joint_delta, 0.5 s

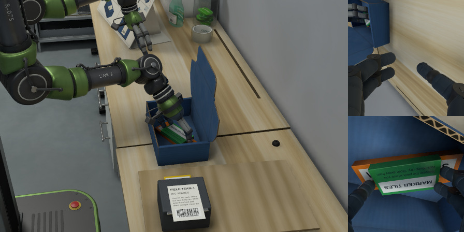R joints -22 -3 86 -41 -67 -78, 500 -113 39, 27 16 -95, -48 88 1, 86, tips 0 -53 145, 12 54 146, -12 47 145. L joints 21 -6 103 8 -88 -100, 459 239 133, 26 -69 -68, 0 70 -71, 30, tips 0 24 145, 12 -23 147, -12 -23 146. Torso joints 716. Base. Camera 221 -1194 922, 19 78 -60, 98 -21 3

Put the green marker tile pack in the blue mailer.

R490554498515370400519t500492500i500505500m500515501 L500500500500500500501t500500500i500500500m500499500 B500500500
